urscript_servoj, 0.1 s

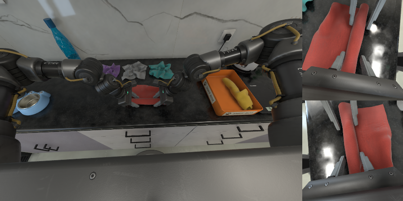R joints 98 27 -116 122 -37 -12 86, 450 -49 23, 12 50 -86, 99 -1 13, 45. L joints 89 32 -102 122 -49 -13 81, 452 64 22, 12 -50 -86, -99 0 -14, 47. Torso joints 686. Base. Head -3 56. Camera 121 -4 520, 56 -3 -83, -5 -100 0
servoj([1.7190, 0.4710, -2.0201, 2.1317, -0.6459, -0.2130, 1.5036]) # right
rq_move(151) # right
servoj([1.5565, 0.5624, -1.7752, 2.1322, -0.8557, -0.2228, 1.4222]) # left
rq_move(146) # left
set_torso([0.686])
set_base([0.000, 0.000, 0.0000])
set_head([-0.0536, 0.9793])

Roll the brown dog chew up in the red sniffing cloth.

servoj([1.7163, 0.4685, -2.0206, 2.1295, -0.6453, -0.2148, 1.5029]) # right
rq_move(160) # right
servoj([1.5450, 0.5629, -1.7634, 2.1286, -0.8640, -0.2254, 1.4168]) # left
rq_move(153) # left
set_base([0.000, 0.000, -0.0001])
